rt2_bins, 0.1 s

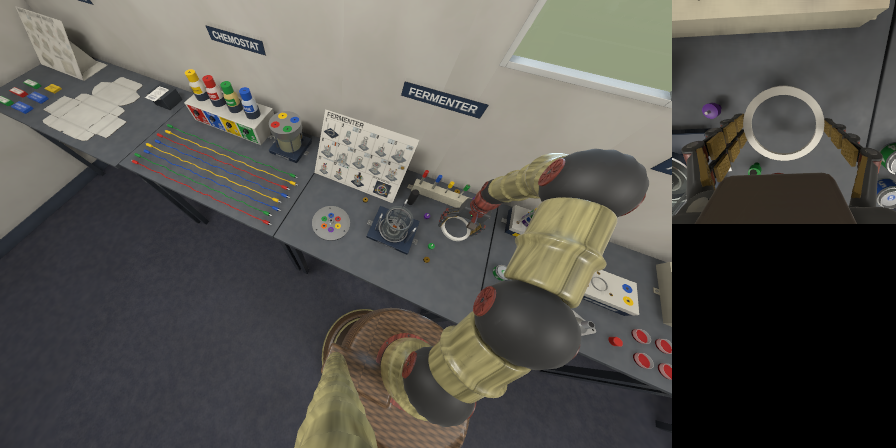R 620 -92 828, 0 0 -100, -4 -100 0, 117. Base. Camera 37 214 1722, 40 18 -90, 40 -92 0

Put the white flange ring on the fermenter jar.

0 123 140 140 128 128 127 35 128 128 128
